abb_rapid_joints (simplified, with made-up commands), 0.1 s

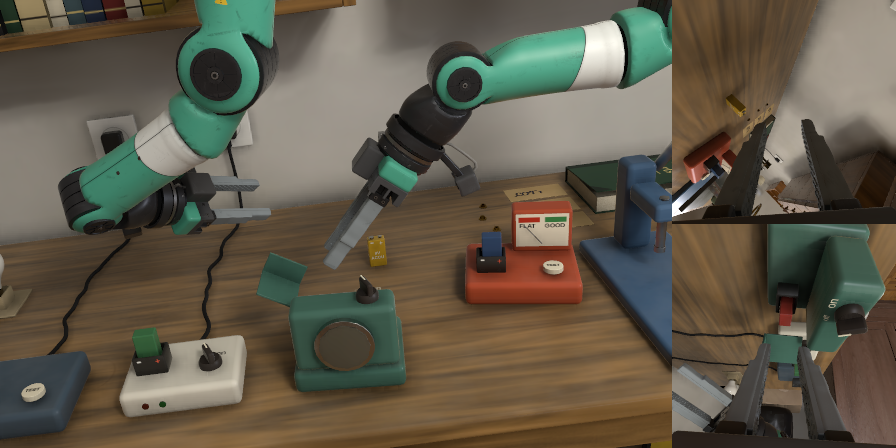R joints -84 -7 95 0 -49 1, 40 183 146, 7 63 -78, -99 11 0, 28. L joints 76 6 56 -127 106 3, 213 280 150, 61 -69 -38, 69 25 68, 36. Torso joints 524. Base. Camera -668 203 522, 90 -3 -44, -9 -99 -12
T_ROB_R: MoveAbsJ [-84.3,-6.7,94.9,-0.5,-49.2,1.1], v10, fine, tool0;
T_ROB_R: g_MoveTo 27.7;
T_ROB_L: MoveAbsJ [75.5,6.1,55.9,-126.9,106.3,2.7], v10, fine, tool0;
T_ROB_L: g_MoveTo 35.7;
Set_torso [524.0];
Set_base [0.0,0.0,0.0];

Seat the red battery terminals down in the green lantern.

T_ROB_R: MoveAbsJ [-84.2,-8.2,100.2,-0.4,-52.9,0.9], v300, fine, tool0;
Set_base [-0.1,0.0,0.0];
